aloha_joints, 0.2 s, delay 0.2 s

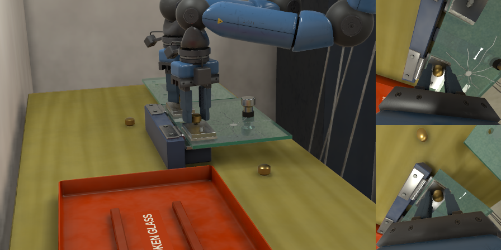R joints -14 5 96 0 -101 -124, 456 -120 92, 0 0 -100, -67 -74 0, 33. L joints -21 7 93 0 -100 124, 455 71 92, 0 0 -100, -97 -22 0, 33. Torso joints 845. Base. Camera 739 1279 454, -20 -93 -30, -97 22 -3
[-0.371, 0.126, 1.629, -0.004, -1.752, 2.166, 0.35, -0.250, 0.086, 1.678, -0.001, -1.761, -2.157, 0.35, 0.845, 0.000, 0.000, 0.000]

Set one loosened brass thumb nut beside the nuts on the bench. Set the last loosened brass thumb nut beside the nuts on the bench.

[-0.370, 0.126, 1.631, -0.001, -1.752, 1.276, 0.35, -0.251, 0.086, 1.677, -0.003, -1.761, -1.267, 0.35, 0.845, 0.000, 0.000, 0.000]
